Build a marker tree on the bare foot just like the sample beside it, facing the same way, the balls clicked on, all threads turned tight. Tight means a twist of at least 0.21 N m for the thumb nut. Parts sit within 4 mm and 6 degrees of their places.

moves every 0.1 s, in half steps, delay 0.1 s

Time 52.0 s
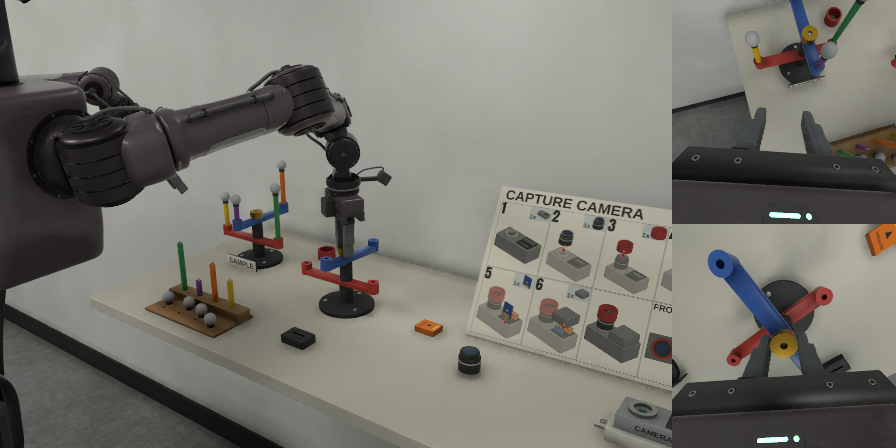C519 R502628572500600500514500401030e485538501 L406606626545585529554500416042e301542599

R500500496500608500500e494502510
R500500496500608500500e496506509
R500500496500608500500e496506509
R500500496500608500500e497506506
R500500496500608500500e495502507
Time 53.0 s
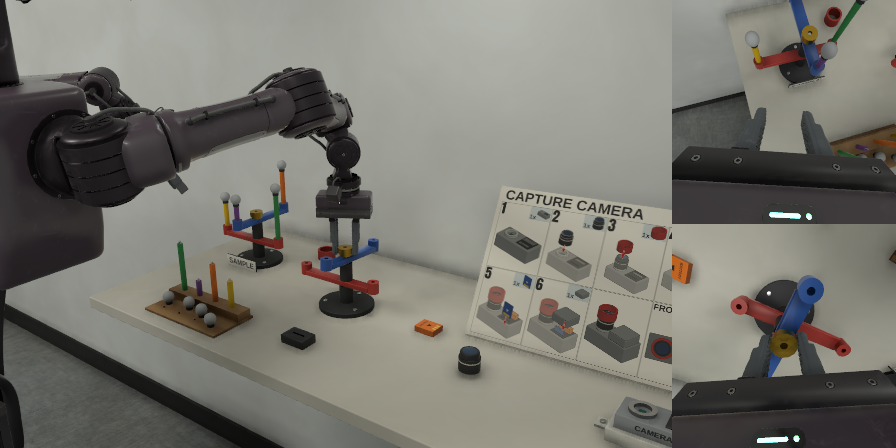C519 R502628572500600500406500535030e486538501 L406606626545585529554500416042e301542599

R499500494500608500512
R499500494500608500500e500518504
R499500494500594500500
R497500495500516500500
R497500495500434500500
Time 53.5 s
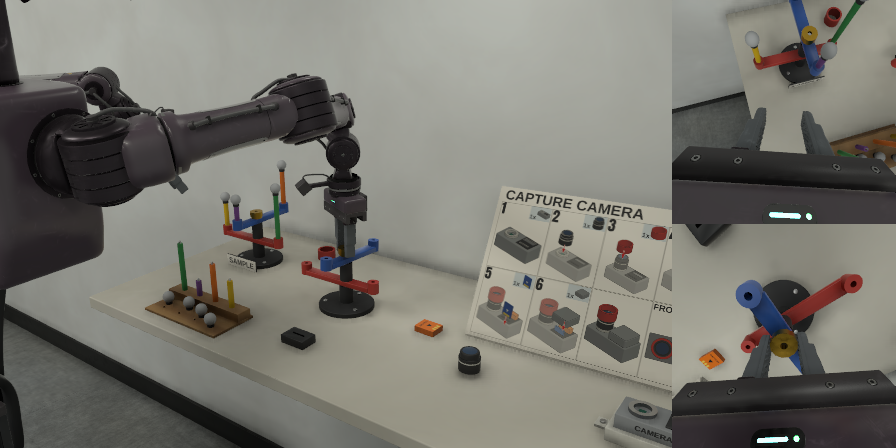C519 R502628571500600500454500589037e486541501 L406606626545585529554500416042e301542599

R498498496500398500500e490480510
R499498498500390500500
R499498498500390500500
R499498498500392500500e488482511
R499498498501392502500
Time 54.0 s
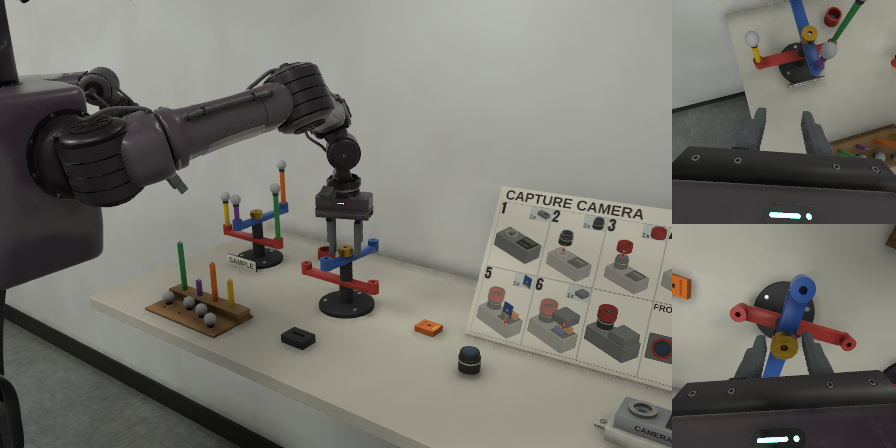C519 R502628571500600500400500508042e484535502 L406606626545585529554500416042e301542599

R498498496501390502500
R498498496502390499500e495498507
R500498496502392499500
R500500496500392500500e495508512
R501498497500392500500
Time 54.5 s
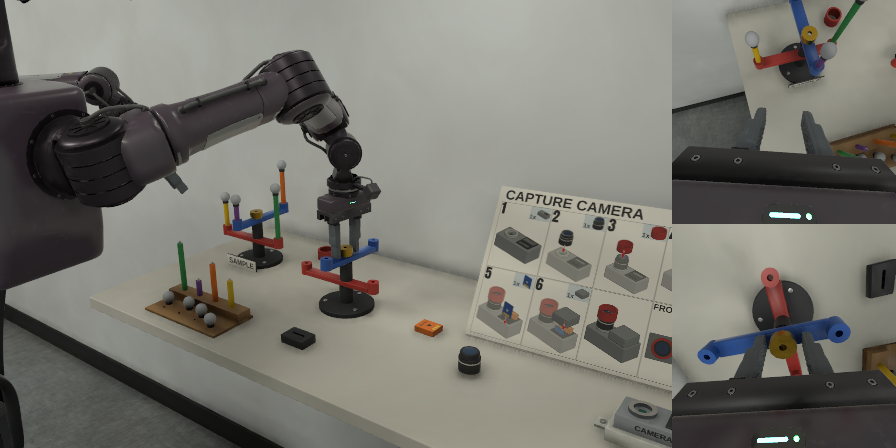C519 R502628571499600500444499417042e483533502 L406606625545585529554500416042e301542599

R501500497500392500500e494504510
R498498496502392499500e498508508
R498498496500392500500e497508506
R500498496500390500500e496506509
R500500496500392500500e497504506
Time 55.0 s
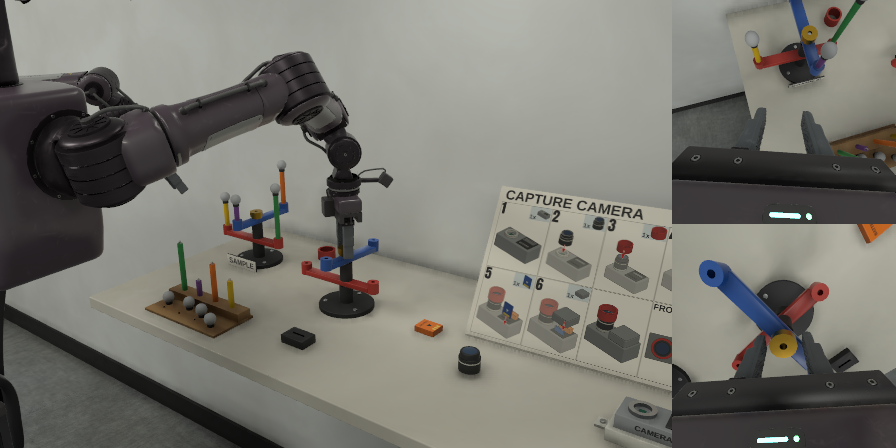C519 R502628571500600499543499410042e483533503 L406606625545585529554500416042e301542599

R498500496500392500500e497504506
R499500498500390500500
R499498498501390502500e495502507
R499498498501392502500e499508503
R500498496502392499500e500508504
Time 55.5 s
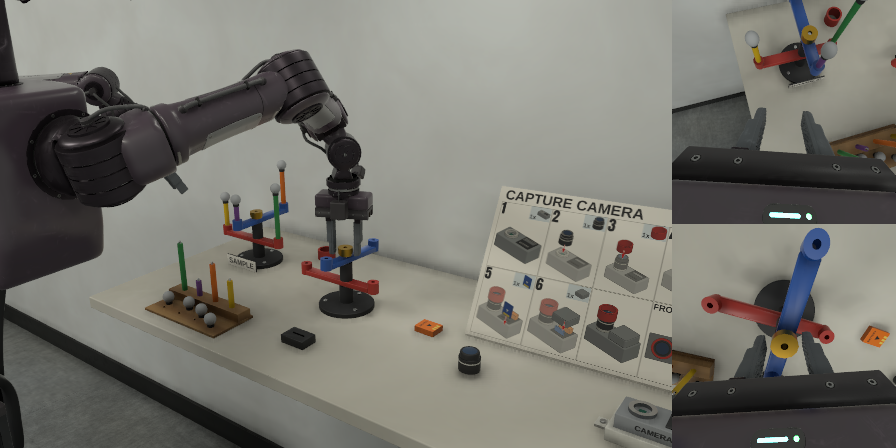C519 R502628571500600499600500492042e483533503 L406606626545585529554500416042e301543599

R500498496502392499500e498504505
R500500496500392500500e497506506
R501498497500392500500e496506509
R499498498500392500460
R499498498500392500460
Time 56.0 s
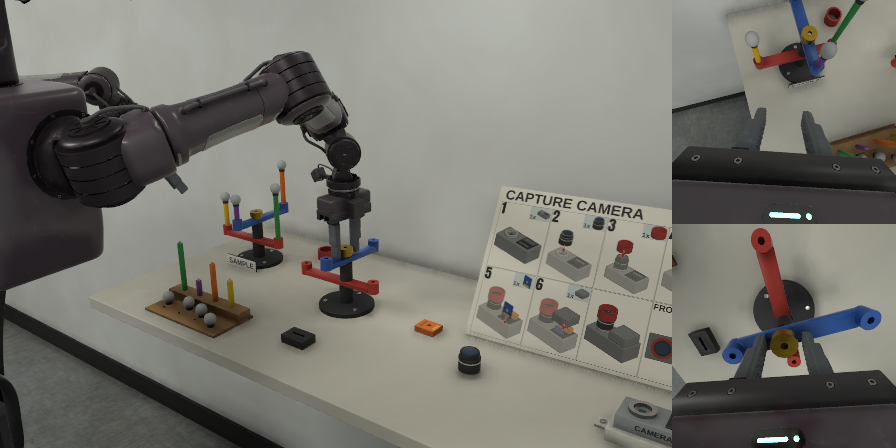C519 R502628571500600500558500582042e483532502 L406606626545585529554500416042e301542599

R498498496500398500460
R498498496500436500500
R500498496500480500460
R500500496500498500500
hold
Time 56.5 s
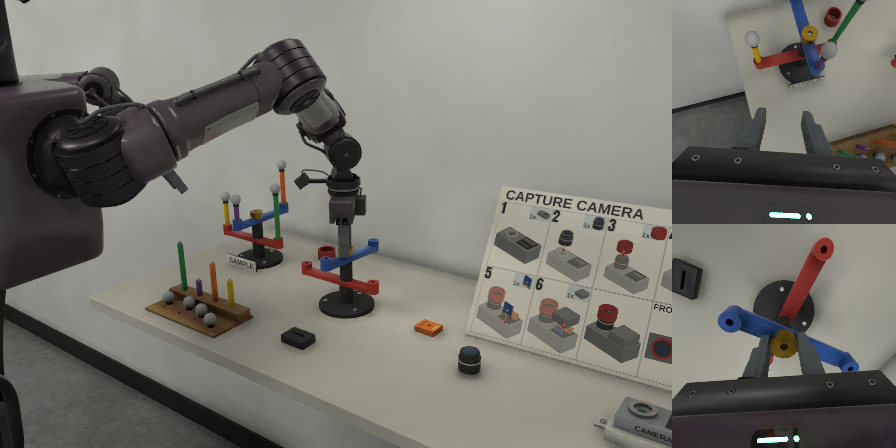C519 R502628572501600500512500599031e482529503 L406606626545585529554500416042e301542599

hold
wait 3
R500500496500546500500
R500500496500594500500
R500500496500608500500
R500500496500608500500
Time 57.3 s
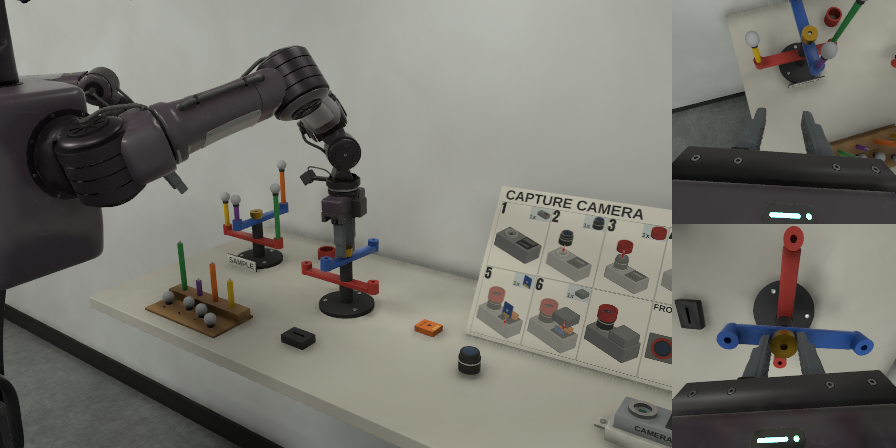C519 R502628572501600500563500578031e483533502 L406606626545585529554500416042e301542599

R500500496500608500500
R500500496500610500500
R500500496500610500500
R500500496500608500500e500518504
R500500496500608500500e497508506
